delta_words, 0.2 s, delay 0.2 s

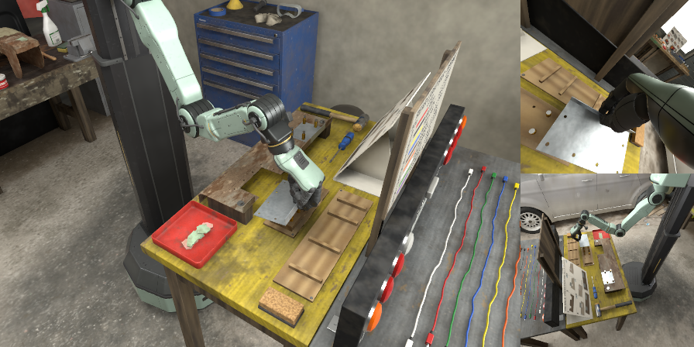R 97 680 727, -10 99 6, 83 12 -55, 0, tips 19 48 148, 31 63 150, 8 64 149, -13 52 67. Base. Camera 1628, -1 63 78, 100 1 0

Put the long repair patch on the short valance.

R left 42 away 86 tipaway 1 tipleft 1t503526489i497486494m499490496r500500500 B500500500
